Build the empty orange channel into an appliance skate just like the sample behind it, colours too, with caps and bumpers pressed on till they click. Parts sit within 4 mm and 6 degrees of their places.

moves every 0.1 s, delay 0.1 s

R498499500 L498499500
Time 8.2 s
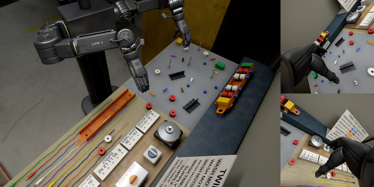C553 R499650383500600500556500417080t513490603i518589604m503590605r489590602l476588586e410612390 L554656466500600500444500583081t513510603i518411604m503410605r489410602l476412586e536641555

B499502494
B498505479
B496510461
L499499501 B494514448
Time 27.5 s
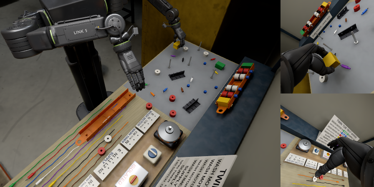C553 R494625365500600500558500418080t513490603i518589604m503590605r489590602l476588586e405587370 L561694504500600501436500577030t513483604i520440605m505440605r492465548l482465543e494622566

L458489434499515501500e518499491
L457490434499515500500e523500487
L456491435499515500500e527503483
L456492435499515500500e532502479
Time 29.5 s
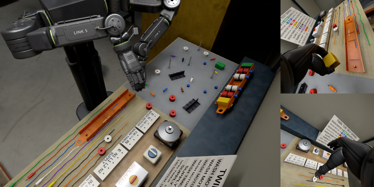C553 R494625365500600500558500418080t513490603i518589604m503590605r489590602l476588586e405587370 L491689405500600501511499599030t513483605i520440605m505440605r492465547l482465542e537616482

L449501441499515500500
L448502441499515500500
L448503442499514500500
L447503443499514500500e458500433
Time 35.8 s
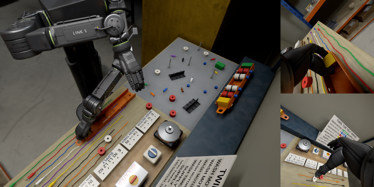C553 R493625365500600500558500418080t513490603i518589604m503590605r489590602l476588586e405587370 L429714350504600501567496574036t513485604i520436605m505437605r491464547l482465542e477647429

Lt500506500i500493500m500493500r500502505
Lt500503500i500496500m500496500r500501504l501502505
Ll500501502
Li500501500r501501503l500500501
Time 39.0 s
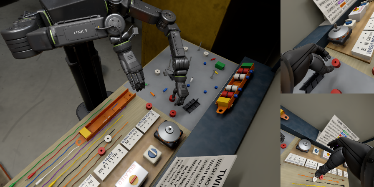C553 R494625365500600500558500418080t513490603i518589604m503590605r489590602l476588586e405587370 L552698392477596486457503590023t512478604i520443605m505443605r492467556l482467550e534638490

L572509525500480504500e498502495
L567513523500481504500e497505486
L551517517500484503500
L533520510500488502500
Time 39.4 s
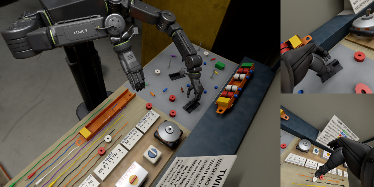C553 R494625365500600500558500418080t513490603i518589604m503590605r489590602l476588586e405587370 L574702399476595481440500580023t512478604i520443605m505443605r492467556l482467550e533640488

L515517505
hold
hold
hold
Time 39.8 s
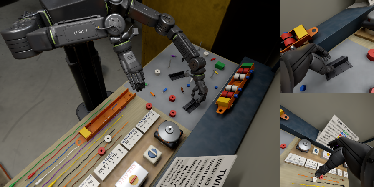C553 R494625365500600500558500418080t513490603i518589604m503590605r489590602l476588586e404587370 L578706400476595480435499576023t512478604i520443605m505443605r492467556l482467550e532642485

hold
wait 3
L497498499
L496498498
hold
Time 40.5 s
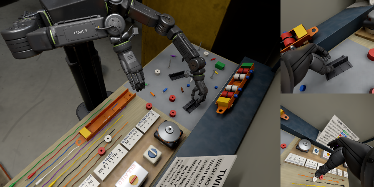C553 R494625365500600500558500418080t513490603i518589604m503590605r489590602l476588586e405587370 L578706400476595480435500576023t512478604i520443605m505443605r492467556l482467550e532642485

L497498499
hold
hold
L495504500
L493511499500499499500
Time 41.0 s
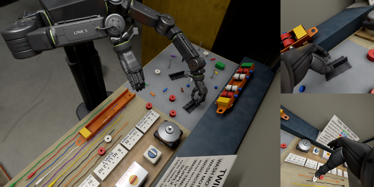C553 R494625365500600500558500418080t513490603i518589604m503590605r489590602l476588586e405587370 L578706400476595480435500576023t512478604i520443605m505443605r492467556l482467550e532642485

L492517497
L492518497t500497500i500502500m500502500
L493517497t500495500i500505500m500504500
L494514498
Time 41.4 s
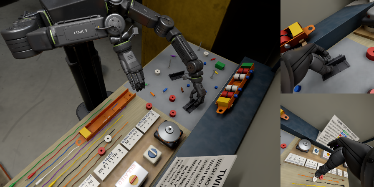C553 R494625365500600500558500418080t513490603i518589604m503590605r489590602l476588586e405587370 L576711399477595480434500575020t512477604i520444605m505444605r492467556l482467550e531645483

Lt500496500i500505500m500504500
L497504500t500496500i500505500m500504500
Lt500496500i500505500m500504500
Lt500496500i500505500m500504500
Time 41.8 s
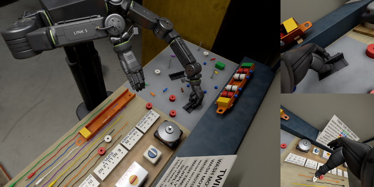C553 R494625365500600500558500418080t513490603i518589604m503590605r489590602l476588586e405587370 L575714398477595480434500575009t512472604i520451605m505450605r492467556l482467550e530646482

Lt500496500i500505500m500504500
Lt500496500i500506500m500504500
Li500502500m500504500
Lt500501500i499500499m500504500
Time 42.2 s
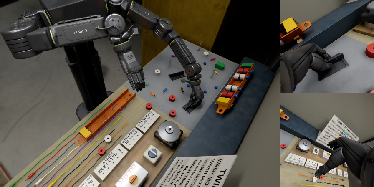C553 R494625365500600500558500418080t513490603i518589604m503590605r489590602l476588586e405587370 L575715398477595480434500575002t512469605i521455606m505454605r492467556l482467550e530646482

Lt500495498i498505498m500501499
Lt501489496i499505498m500502498r500499498l500499499
Lt502484495i499505498m500503498r500500497l500500498
Lt502485495
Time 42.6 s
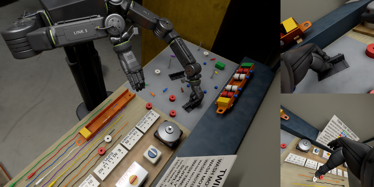C553 R494625365500600500558500418080t513490603i518589604m503590605r489590602l476588586e405587370 L575715398477595480434500575000t512469605i520458605m505455605r492466555l482467549e530646482

L496492500r500500498l501500498
L493482499500500501500t502487495m500504498r500500498l501499498
L481473495501499501500
L464469491503497503500r500500498l500500498
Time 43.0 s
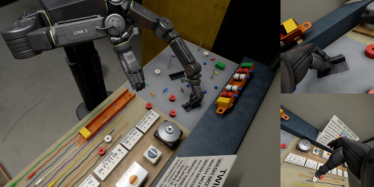C553 R494625365500600500558500418080t513490603i518589604m503590605r489590602l476588586e405587370 L574712398476595480434500575000t511469605i520458605m506455605r492466552l483467547e531644484

L446471487504496504500e510478511
L434474484505495505500t503486496i499503499r500500498l500500498
L427479483505495505500
L424482482506495505500t504486495m499505497r500499498l500499498
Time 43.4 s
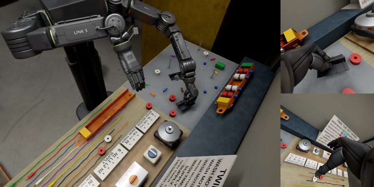C553 R494625365500600500558500418080t513490603i518589604m503590605r489590602l476588586e405587370 L558704394474595483431494572000t511469605i520458605m506455605r492466550l482467545e534638488

L424484481506495505500
L423485481506495505500
L423486480505495505500e494503473
L423487480505495505500r499499499l500499499
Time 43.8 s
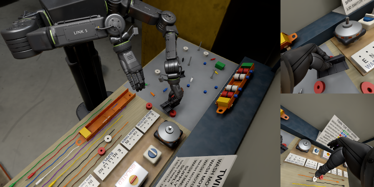C553 R494625365500600500558500418080t513490603i518589604m503590605r489590602l476588586e405587370 L535699388469594487428486568000t512468604i520457606m505455605r492466548l482466543e533639483

L423489480506495505500
L423490481506495505500
L423491481506495505500
L423492481505495505500e479505454
